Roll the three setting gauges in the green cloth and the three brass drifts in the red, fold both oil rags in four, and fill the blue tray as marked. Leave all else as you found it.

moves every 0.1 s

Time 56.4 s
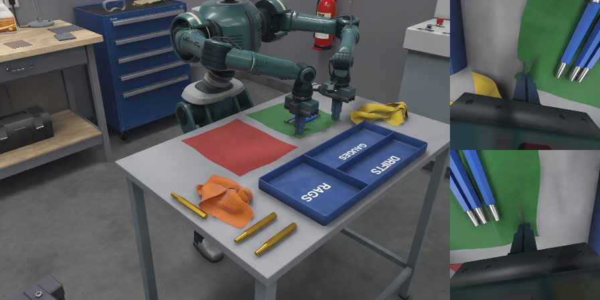C529 R558663570500600500567500426002e489588554 L596665602500600500433500574002e618598673

R497488501497500498500 L498487505496501496500
R495488503495500496500 L497488506495500495500
R493489505495500496500 L497489507495500495500
R492490505495500496500 L497490508495500495500
R492492506494500495500 L495492509494500495500
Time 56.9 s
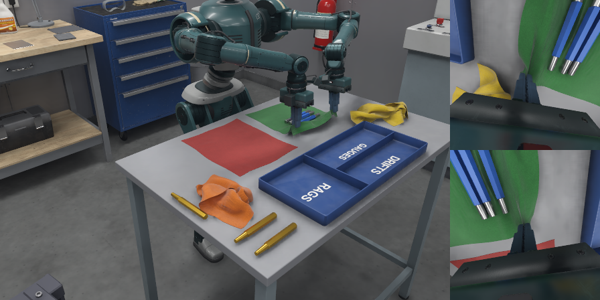C529 R556657572507600493567490426002e484583553 L595659605508599492434511574002e620594678

R492493507494500495500 L495493509494500495500
R491494507494500495500 L494493510494500495500
R491494507494500495500 L494494510494500495500
R490496508493500494500 L494496510494500494500
R490497508493501494500 L494498510494500493500
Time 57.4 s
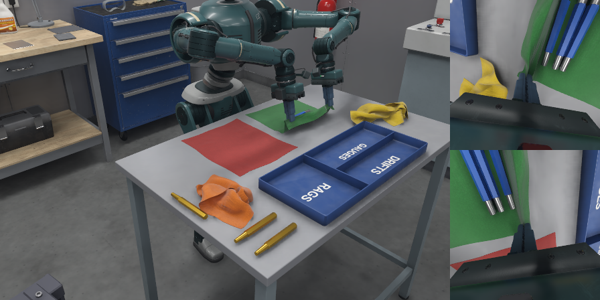C529 R551654576517597482565475429002e480579552 L591655610517597481435526572002e621592684

R491499507493501495500 L495500510494499493500
R491502506493500495500 L496502510494499494500
R491503506493500495500 L496503509494500494500
R491505505493500495500e500499500 L496505509494500493500
R491505505493501495500e503499501 L497506509494499493500
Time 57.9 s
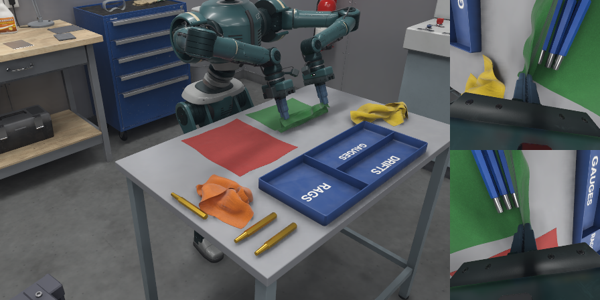C529 R548654580528591471562460432002e478579552 L588656614527591469439541568002e622593687

R491506505493501495500 L497507509495499493500
R491506506493501496500 L496506509495499493500
R491507505494500496500 L496507509495499494500
R492507505494500496500 L497507508495499495500
R493506504495501497500 L499507507497499495500
